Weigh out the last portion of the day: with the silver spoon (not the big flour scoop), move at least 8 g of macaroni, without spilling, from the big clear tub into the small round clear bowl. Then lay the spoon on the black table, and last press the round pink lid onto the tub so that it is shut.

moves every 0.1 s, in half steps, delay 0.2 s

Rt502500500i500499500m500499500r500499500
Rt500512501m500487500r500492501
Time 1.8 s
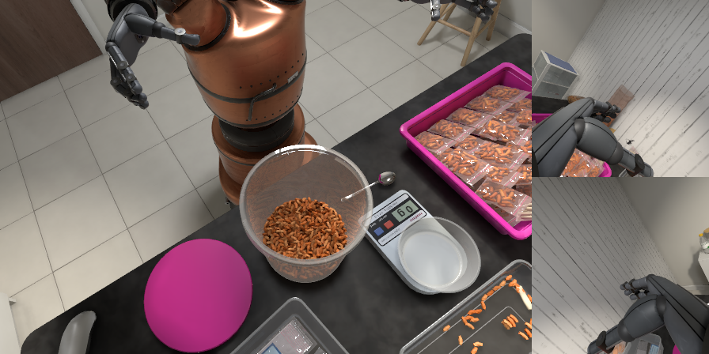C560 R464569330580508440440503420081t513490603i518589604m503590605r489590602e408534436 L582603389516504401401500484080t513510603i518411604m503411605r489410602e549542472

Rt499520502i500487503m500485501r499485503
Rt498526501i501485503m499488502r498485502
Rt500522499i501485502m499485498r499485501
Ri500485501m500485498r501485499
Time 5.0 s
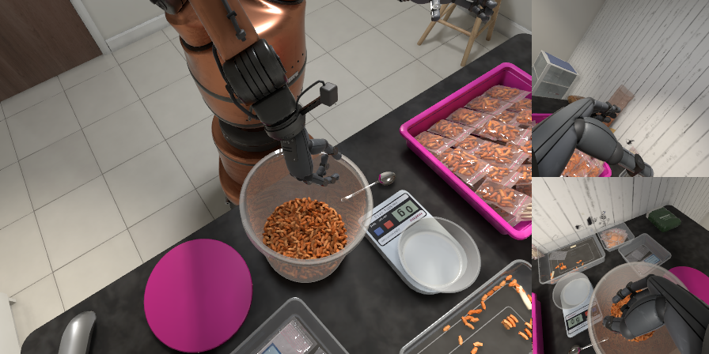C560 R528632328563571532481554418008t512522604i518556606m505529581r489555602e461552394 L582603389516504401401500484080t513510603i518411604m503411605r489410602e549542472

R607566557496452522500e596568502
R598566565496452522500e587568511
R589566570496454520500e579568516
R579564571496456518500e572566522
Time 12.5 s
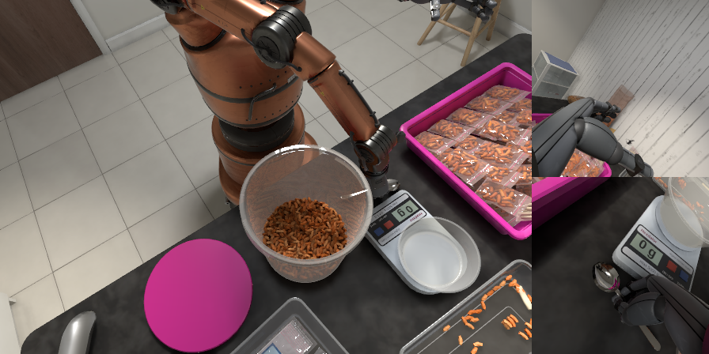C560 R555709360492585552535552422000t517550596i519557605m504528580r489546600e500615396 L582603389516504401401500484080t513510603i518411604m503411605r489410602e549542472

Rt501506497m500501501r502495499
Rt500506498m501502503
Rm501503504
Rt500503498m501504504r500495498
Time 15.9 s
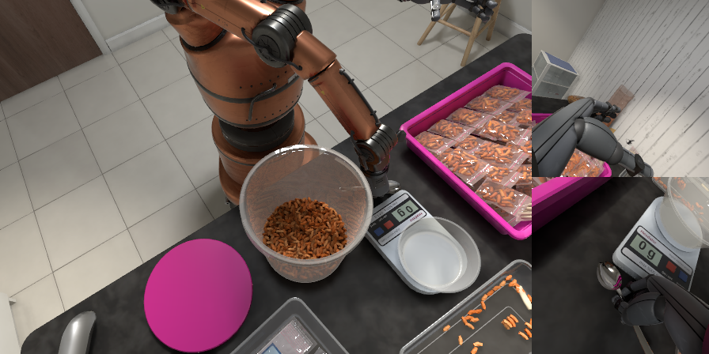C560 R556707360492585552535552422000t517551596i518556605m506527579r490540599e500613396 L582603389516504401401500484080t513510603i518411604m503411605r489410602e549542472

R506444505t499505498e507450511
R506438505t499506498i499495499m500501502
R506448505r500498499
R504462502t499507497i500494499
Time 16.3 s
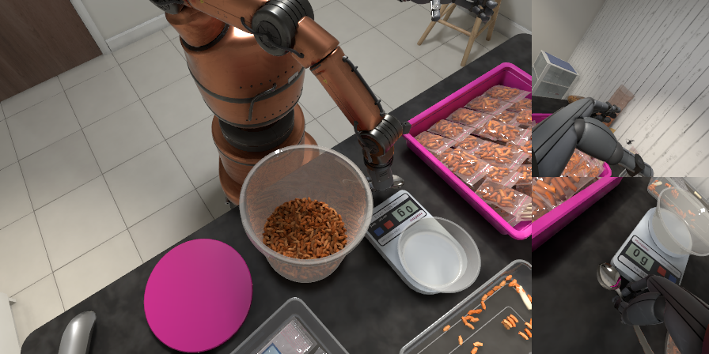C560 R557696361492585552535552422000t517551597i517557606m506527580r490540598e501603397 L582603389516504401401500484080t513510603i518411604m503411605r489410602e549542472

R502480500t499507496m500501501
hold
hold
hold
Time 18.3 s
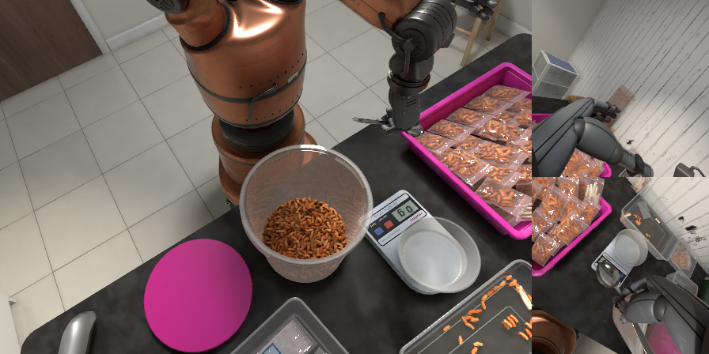C560 R547634357476583550527555421000t516552598i517557606m506528580r490540598e493571403 L582603389516504401401500484080t513510603i518411604m503411605r489410602e549542472

R430476456499496514500
R425484452499498514500
R419490449499498514500
R413494449499498514500
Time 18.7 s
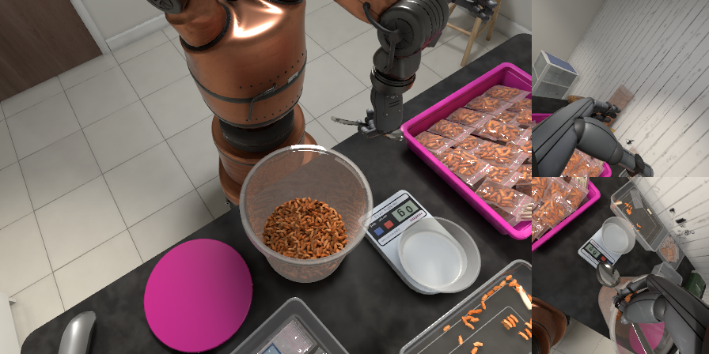C560 R534628349468581549524557421000t516552598i517557606m506528580r490540598e488568399 L582603389516504401401500484080t513510603i518411604m503411605r489410602e549542472

R413496449499498514500
R413494447499498514500
R415496447499496514500
R419496449499498514500
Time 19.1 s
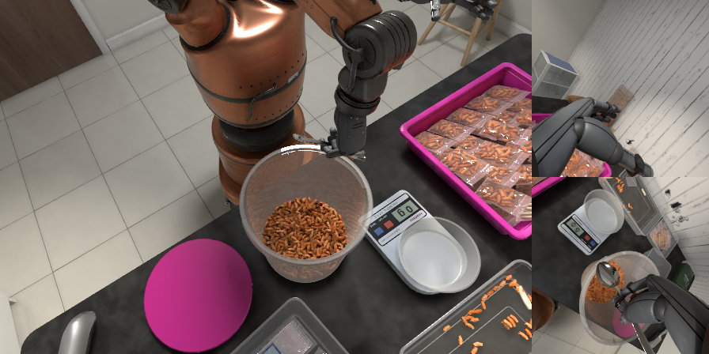C560 R515627338459578548519558421000t516552598i517557606m506528580r490540598e482566395 L582603389516504401401500484080t513510603i518411604m503411605r489410602e549542472

R434496459497498512500
R453498471497498508500e493504491
R475498485
R494498497500500502500
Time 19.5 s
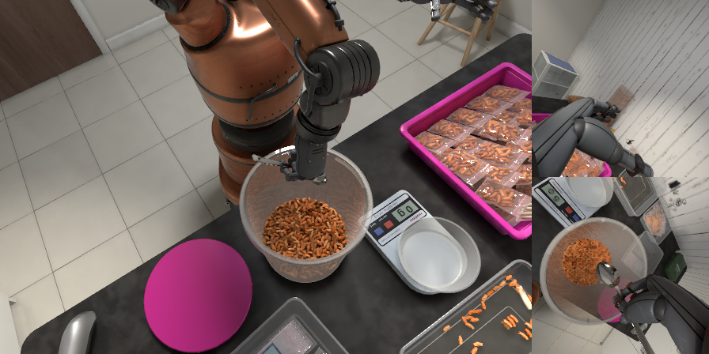C560 R499626328451574546515559421000t516552598i517557606m506528580r490540598e478567391 L582603388516504401401500484080t513510603i518411604m503411605r489410602e549542472

hold
hold
R500500500
R500502500 L500498502
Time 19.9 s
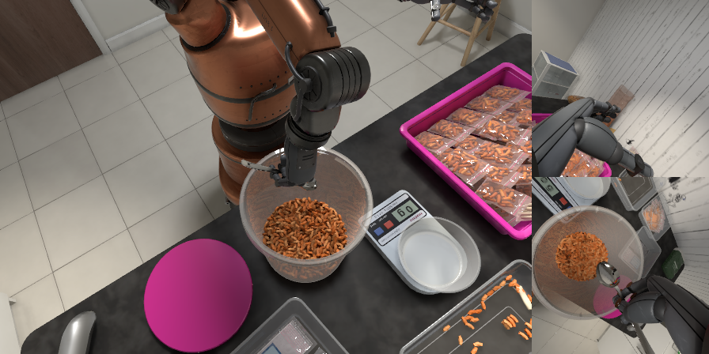C560 R497626327450574546514559421000t516552598i517557606m506528580r490540598e478567391 L582603389516504401401500484080t513510603i518411604m503411605r489410602e549542472

R500508500e500510500 Le495504510
R500516502e500518500 L500498500e492508515
R500522502e500524500 Le490512519
R500524500e500526500 Le488514523
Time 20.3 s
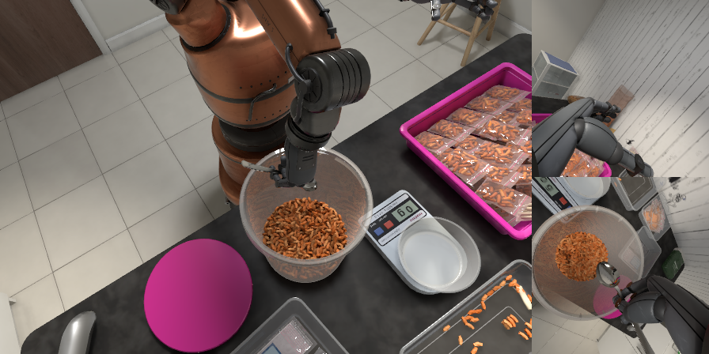C560 R497628327450573546514559421000t516552598i517557606m506528580r490540598e478569391 L582603389516504401401500484080t513510603i518411604m503411605r489410602e548543473

R500530500e500532500 Le485518527
R498534500e500536500 Le485522531
R498538500e500540500 Le485526533
R500540502e500542500 Le485528533
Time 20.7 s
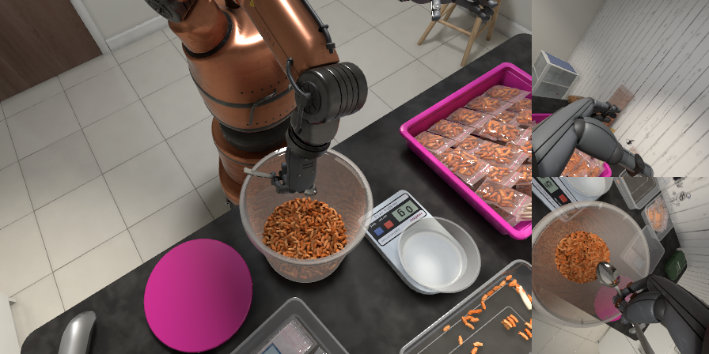C560 R497634327450574546514559421000t516552598i517557606m506528580r490540598e478576391 L582603389516504401401500484080t513510603i518411604m503411605r489410602e545547479

R500540502e500542500 Le485530533
R500538500e500540500 Le485530531
R500536500e500540500 Le485530527
R500536500e500536500 Le487530525
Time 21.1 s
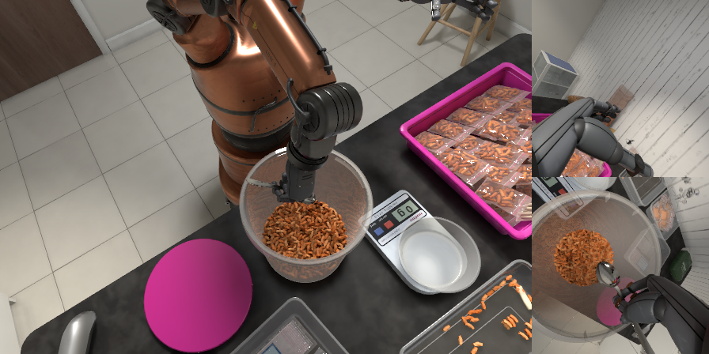C560 R497644327450574546514559421000t516552598i517557606m506528580r490540598e478585391 L582603389516504401401500484080t513510603i518411604m503411605r489410602e542553485

R500532500e500532500 Le490526521
R500526502e500528500 L500500502e492524517
R500522502e500522500 Le493520513
R500516500e500516500
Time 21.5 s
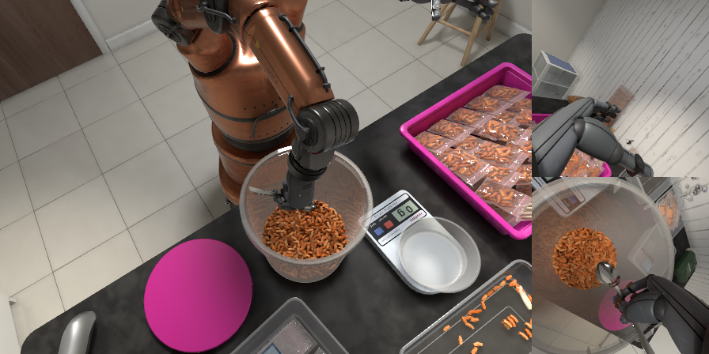C560 R497651327450574546514559421000t516552598i517557606m506528580r490540598e479592391 L582603389516504401401500484080t513510603i518411604m503411605r489410602e539559490

R500508500e500508500
hold
hold
R498544496
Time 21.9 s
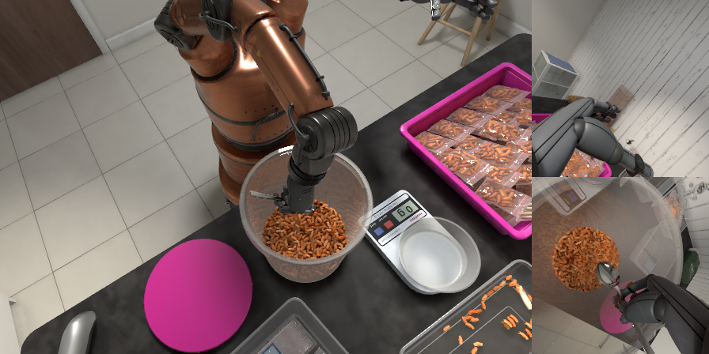C560 R497654327450574546514559421000t516552598i517557606m506528580r490540598e478595391 L582603389516504401401500484080t513510603i518411604m503411605r489410602e539561491

R499590492502502500500 L500502500
R497608492
R499602492
R498592496
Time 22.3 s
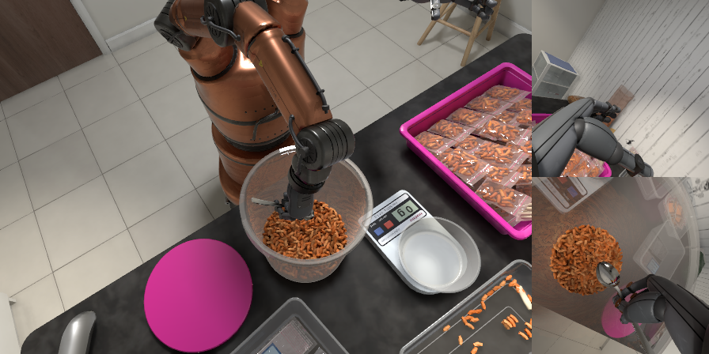C560 R497666326451573547513560421000t516552598i517557606m506528580r490540598e480601388 L582603389516504401401501484080t513510603i518411604m503411605r489410602e539561491

R500576496500500498500
R502558498501500494500
R506542501499500492500
R506534501499500490500
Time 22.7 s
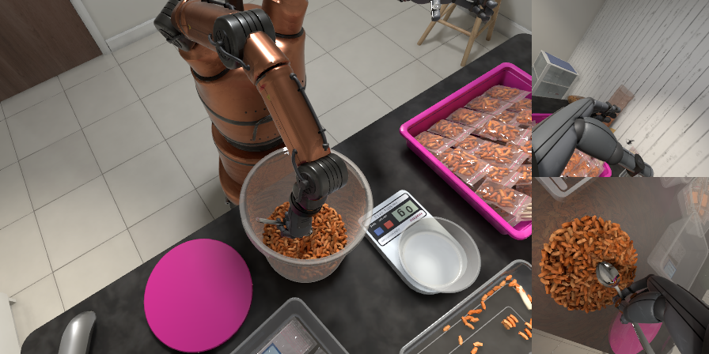C560 R497686324452574548514560421000t516552598i517557606m506528580r490540598e482609385 L582603388516504401401501484080t513510603i518411604m503411605r489410602e539561491

R506532503501500488500
R508530501502500484500
R510528501500500480500
R512528503500500478500
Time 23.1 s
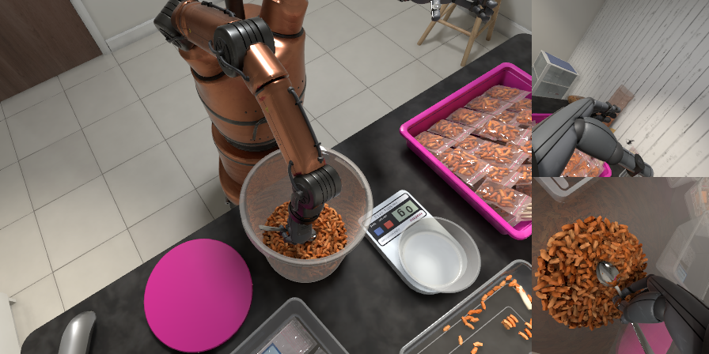C560 R499693325459577548519559421000t516552598i517557606m506528580r490540599e480610383 L582603389516504401401501484080t513510603i518411604m503411605r489410602e539561491

R514524503503500476500
R514522501503500474500t500506496i501498499
R514522501503500472500i501497499
R514520501503500472500
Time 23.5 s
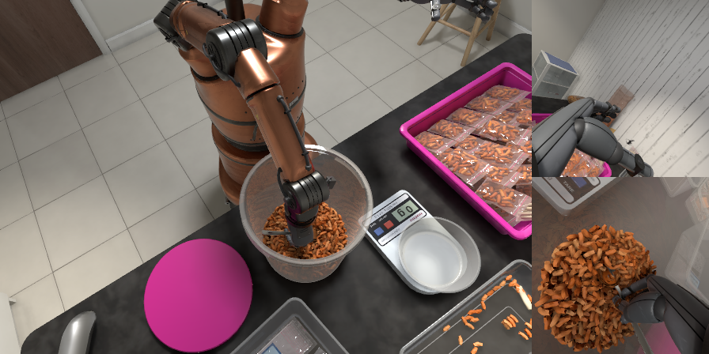C560 R501698325471582549528556422000t516552598i517557606m506528580r490540599e476609380 L582603389516504401401501484080t513510603i518411604m503411605r489410602e539561491

R514514501503500472500i501494499
R514506503503500474500i500493498
R512496501503500476500
R506484501502500480500i499493498
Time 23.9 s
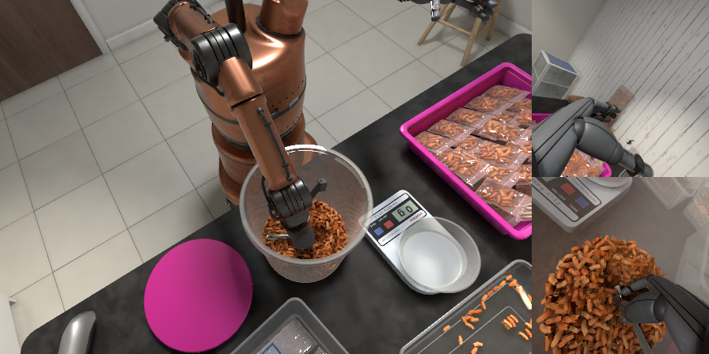C560 R506702325490586550540549423000t517552597i519557606m506528580r490541599e468609377 L582603389516504401401501484080t513510603i518411604m503411605r489410602e539561491

R502474500502500484500i499494499
R500464500499500488500
R500460502501502490500
R498458502501500490500
